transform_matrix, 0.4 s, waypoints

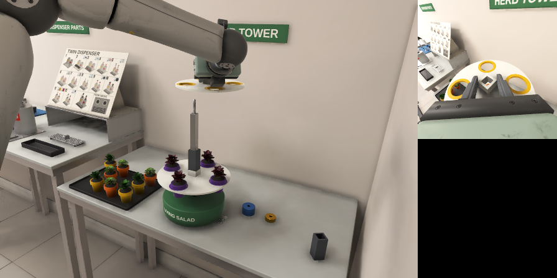R 668 -71 431, 71 57 -41, 63 -78 0, 42. Base. Camera -58 -470 560, 82 45 -35, 49 -87 2
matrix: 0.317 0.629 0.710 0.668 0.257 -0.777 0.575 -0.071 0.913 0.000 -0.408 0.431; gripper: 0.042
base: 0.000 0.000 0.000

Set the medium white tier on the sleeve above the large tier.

matrix: 0.290 0.707 0.645 0.638 0.283 -0.707 0.648 -0.039 0.914 -0.005 -0.405 0.407; gripper: 0.032
